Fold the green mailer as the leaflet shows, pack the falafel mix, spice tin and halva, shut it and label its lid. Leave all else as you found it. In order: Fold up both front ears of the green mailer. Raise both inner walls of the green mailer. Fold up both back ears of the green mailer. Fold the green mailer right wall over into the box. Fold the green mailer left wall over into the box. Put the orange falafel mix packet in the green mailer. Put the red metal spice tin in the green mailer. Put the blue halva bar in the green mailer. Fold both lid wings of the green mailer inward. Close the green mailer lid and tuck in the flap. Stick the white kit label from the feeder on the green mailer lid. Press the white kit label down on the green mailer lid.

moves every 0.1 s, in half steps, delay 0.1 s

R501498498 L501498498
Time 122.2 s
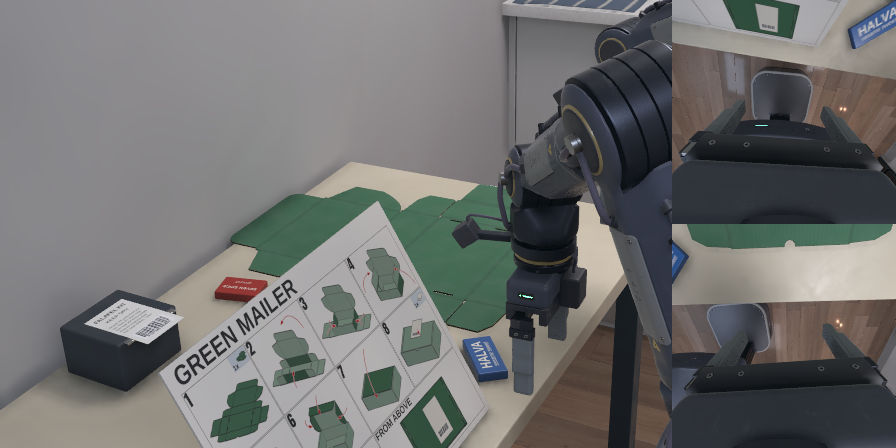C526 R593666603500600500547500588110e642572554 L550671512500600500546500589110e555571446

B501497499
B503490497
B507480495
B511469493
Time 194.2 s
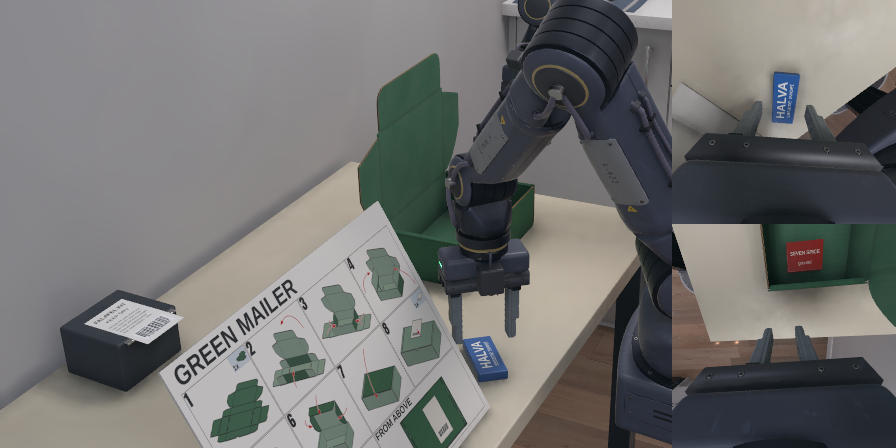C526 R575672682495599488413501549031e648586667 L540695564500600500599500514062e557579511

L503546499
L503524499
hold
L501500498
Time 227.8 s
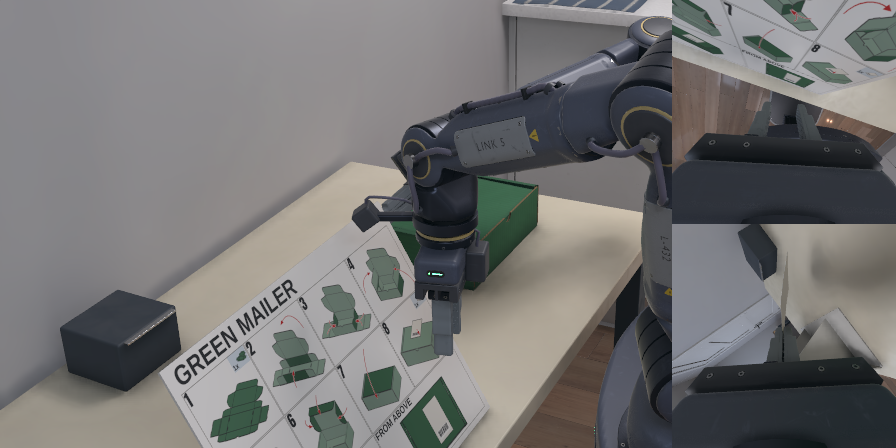C526 R505661588423540450553583484000e618627656 L523662513500600500528500596036e567572455

B500463470
B500451461
B499443454
B498442452
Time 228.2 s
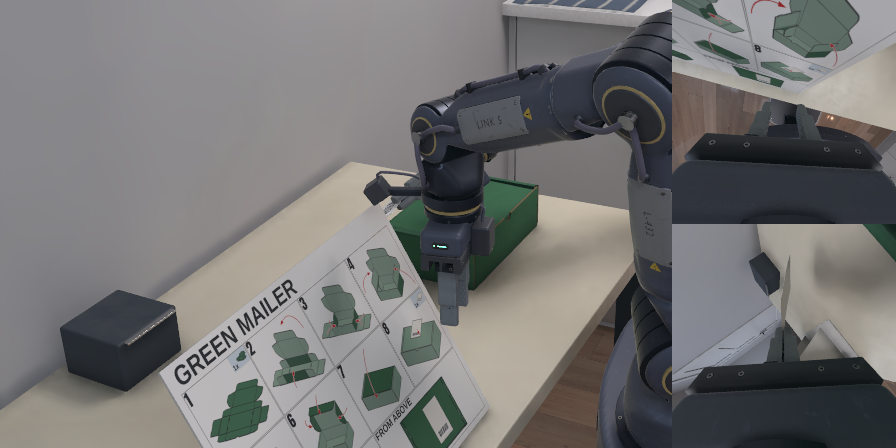C526 R516661610419540457552583479000e634628669 L528662533500600500535500593036e567572472

B499445453
B499452458
B499462468
B500476480
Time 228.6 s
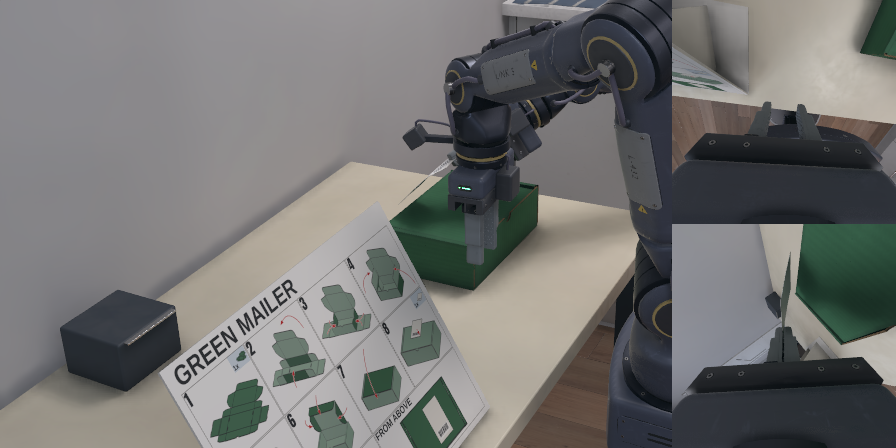C526 R539661645414539468548583472000e663627686 L540662567500600500548500588036e570572501

B500489491
hold
hold
hold
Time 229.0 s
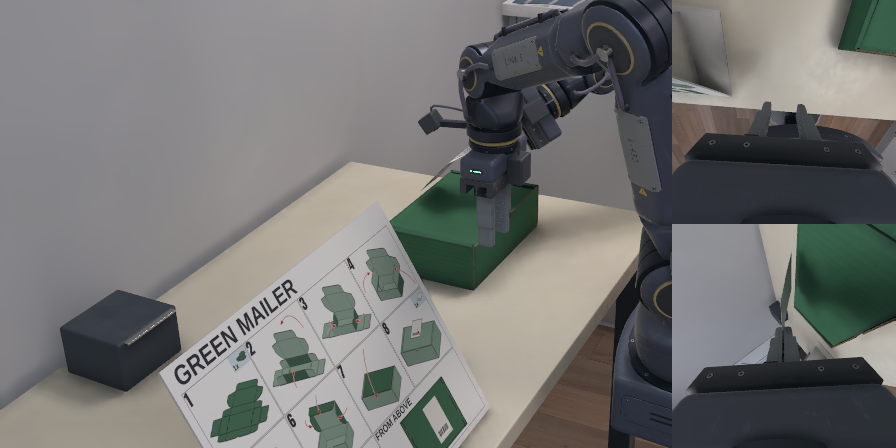C526 R546661653413539471547583471000e671627690 L544662575500600500551500586036e572572508

hold
hold
hold
R501500498 L500500504
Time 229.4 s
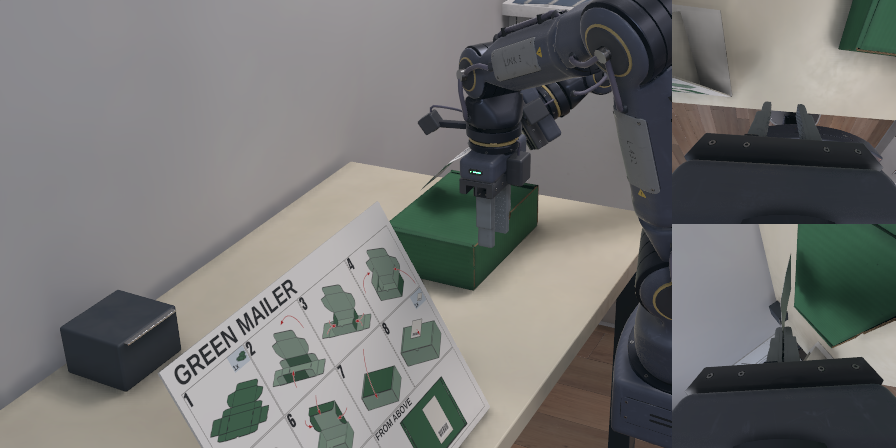C526 R546661653413539471547583471000e672628690 L544662575500600500551500586036e572572508

R502508496 L495502540
R504516495 L490504577499500497500
R505522494 L488506595497502497500
R507522494 L490506596
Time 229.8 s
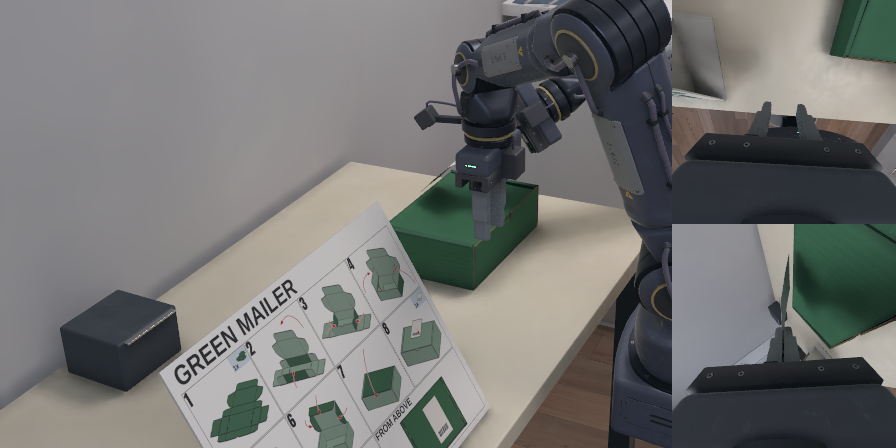C526 R546663653413540471547583471000e671628690 L543663584501600500551500586036e562575514

R510518491 L489504598499500497500
R512518492 L489504598
R511518490 L487506597499500497500
R513518490 L489506594499502497500
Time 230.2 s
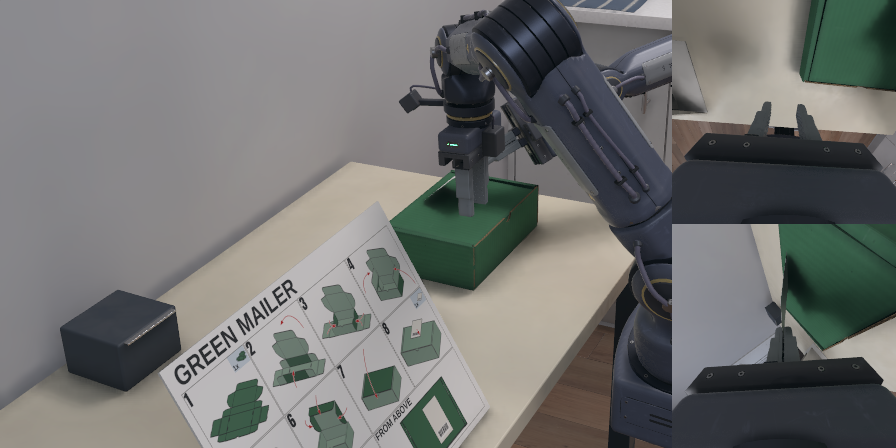C526 R548669652413539471547583471000e672626690 L540664608503600497552500586036e544584537

R513516490 L489506594
R513518490 L488506595501500498500
R510518491 L488504595499500497500
R508518493 L488504595499502497500
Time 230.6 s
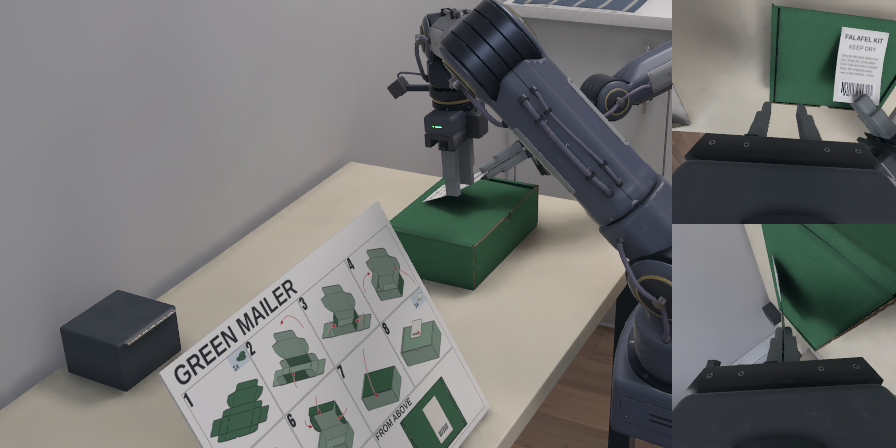C526 R550673650413539471547583471000e672623689 L537666629506600496552500585036e539593556

R508520493 L487506597e499558596
R505520494 L488506595501500498500
R504518495 L490512592499500497500
R504518495 L492522586499502497500
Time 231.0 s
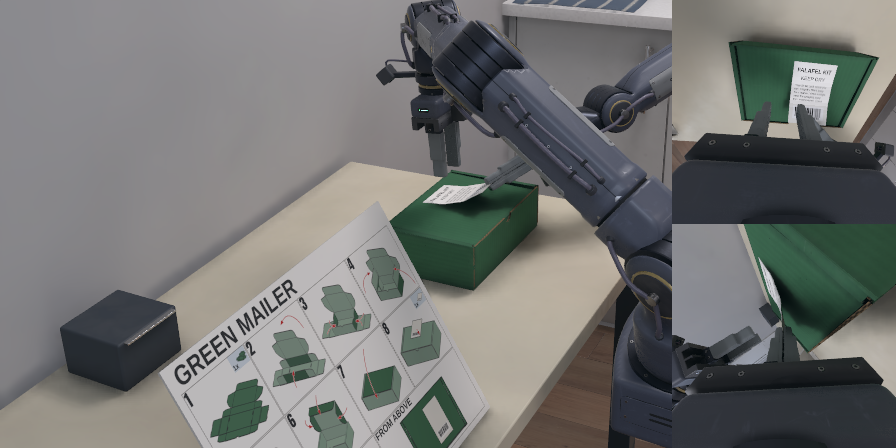C526 R552677649413539471547583471000e670621688 L535667647508600495553500585036e540602572

R504520495 L502552554
R502516495 L509574515
R502510495 L508564497
R502504495 L504542495
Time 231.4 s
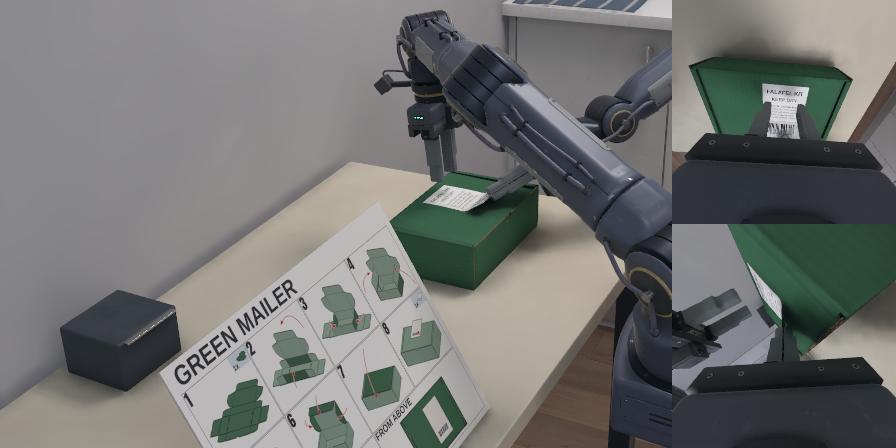C526 R552681649413539471547583470000e667618688 L535678659509599494553501584036e543614586

L502528496
L499520497
R502498496
R502496496499500497514
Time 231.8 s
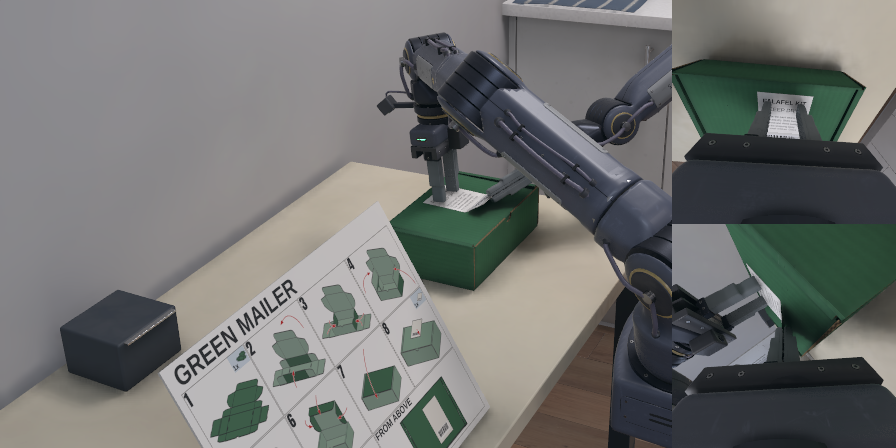C526 R552681649412539471547584471000e667618688 L536684659509599494553500585036e542615585

hold
R502496496
hold
hold
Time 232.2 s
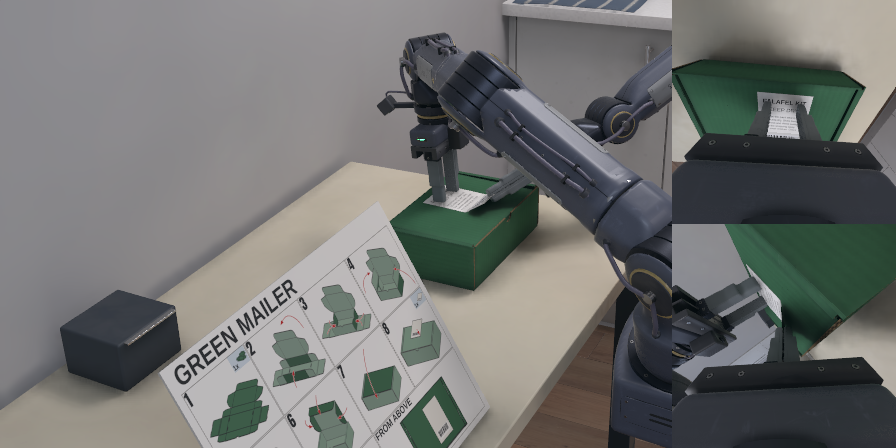C526 R552681649413539471547583470005e667619688 L536684659509599494553500585036e542615585

R502496495
R505496498
R528486506e571580512 L501508498
R556474516e626640506
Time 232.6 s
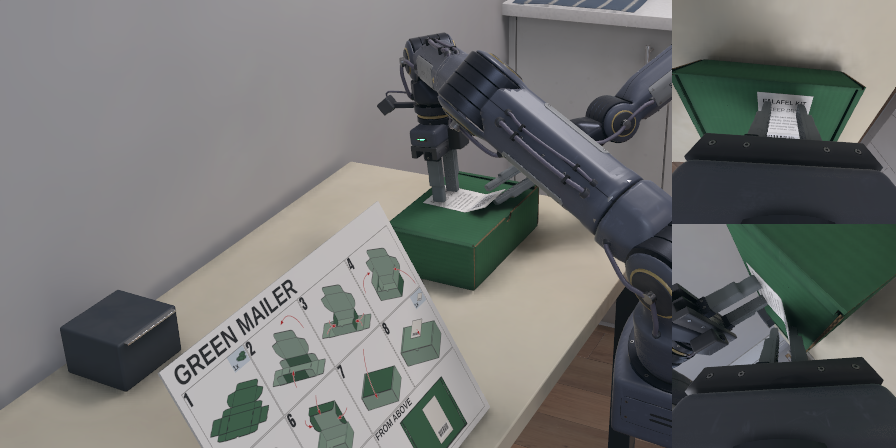C526 R553680649413540471547583470014e668619688 L536684659508599494553500585036e542615585

R571462527e632636484
R568456519e606594469
R563456526e585564461 L499502497
R557458534e570556461 L501494498
